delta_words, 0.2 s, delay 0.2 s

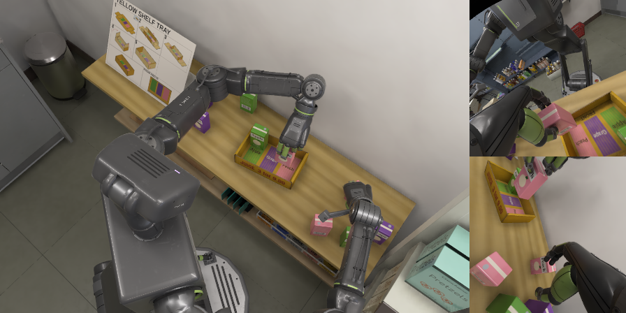R 344 1163 454, 24 97 1, -3 0 100, 54, tips 15 12 124, 24 81 126, 7 81 125, -10 41 66, -21 39 60. L 148 1108 626, 0 100 1, 46 0 89, 35, tips 15 -20 124, 24 -70 125, 6 -70 126, -10 -43 56, -22 -41 51. Base. Camera 2116, -1 88 47, 100 1 0

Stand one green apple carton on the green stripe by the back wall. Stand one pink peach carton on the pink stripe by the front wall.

R right 0 tipaway 0 open 1t500500500i500500500m500499500r500500500l500500500 L right 0 tipaway 0 close 15t501489498i499505499m500505499r500500500l500500500 B500501479
